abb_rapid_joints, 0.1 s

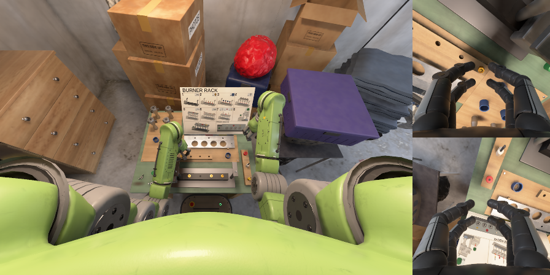R joints 7 -22 68 68 118 151 0, 455 -247 154, 0 0 -100, -35 94 0, 22, tips 19 -19 146, 18 19 147, -18 19 147, -18 -19 146. L joints -10 -2 -3 119 118 150 69, 382 144 59, -1 0 -100, -51 86 1, 22, tips 19 19 146, 18 -19 146, -18 -19 147, -18 19 147. Torso joints 784. Base. Head 0 62. Camera 97 -1 805, 47 0 -88, 0 -100 0
T_ROB_R: MoveAbsJ [7.5,-21.9,67.9,67.7,117.6,150.7,-0.1], vmax, fine, tool0;
T_ROB_R: g_MoveTo 21.6;
T_ROB_R: Set_thumb [18.7,-18.8,146.2];
T_ROB_R: Set_index [18.4,18.8,146.7];
T_ROB_R: Set_middle [-18.4,19.3,146.7];
T_ROB_R: Set_ring [-18.4,-19.2,146.3];
T_ROB_L: MoveAbsJ [-10.0,-2.2,-3.5,118.7,118.1,150.2,69.0], vmax, fine, tool0;
T_ROB_L: g_MoveTo 21.7;
T_ROB_L: Set_thumb [18.5,18.8,146.1];
T_ROB_L: Set_index [18.4,-18.9,146.3];
T_ROB_L: Set_middle [-18.4,-18.7,146.6];
T_ROB_L: Set_ring [-18.4,18.5,146.6];
Set_torso [783.6];
Set_base [0.0,0.0,0.0];
Set_head [-0.1,62.0];

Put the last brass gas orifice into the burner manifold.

T_ROB_R: g_MoveTo 21.8;
T_ROB_R: Set_thumb [18.7,-18.0,145.9];
T_ROB_R: Set_index [18.4,19.1,146.8];
T_ROB_R: Set_middle [-18.4,19.8,146.4];
T_ROB_R: Set_ring [-18.4,-19.1,146.3];
T_ROB_L: MoveAbsJ [-7.2,-0.7,-4.6,117.6,120.4,147.5,87.9], vmax, fine, tool0;
T_ROB_L: g_MoveTo 22.1;
T_ROB_L: Set_thumb [18.5,18.7,146.0];
T_ROB_L: Set_index [18.4,-18.8,146.4];
T_ROB_L: Set_middle [-18.4,-19.0,146.7];
T_ROB_L: Set_ring [-18.4,18.4,146.1];
Set_base [0.0,-0.1,0.0];
